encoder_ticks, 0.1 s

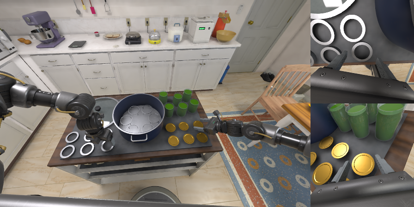R joints 55 58 -92 98 -12 -3 -117, 551 -270 42, 50 59 -64, 76 -64 0, 75. L joints 92 43 -123 125 -63 -17 159, 389 295 74, 0 0 -100, -15 -99 -1, 86. Torso joints 810. Camera 130 3 685, 68 3 -73, 4 -100 0
2672,2710,1001,3165,1915,2015,720,75,3093,2539,652,3470,1333,1860,3858,86,810

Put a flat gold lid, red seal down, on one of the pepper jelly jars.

2674,2709,1001,3165,1912,2016,722,64,3093,2539,652,3470,1333,1860,3858,86,810
